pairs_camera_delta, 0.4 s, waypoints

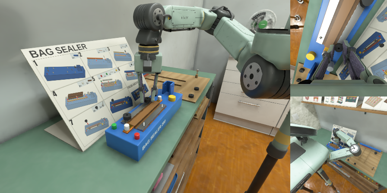R 9 -2 522, -1 90 44, -100 -4 5, 22. Base. Camera 323, 0 -89 -45

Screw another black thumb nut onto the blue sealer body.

position x=-1 y=+2 z=+1 rotation rx=-0.2 ry=+49.7 rz=+24.8 grip=-22 | base forward=+0 left=+0 turn_left=+0.0
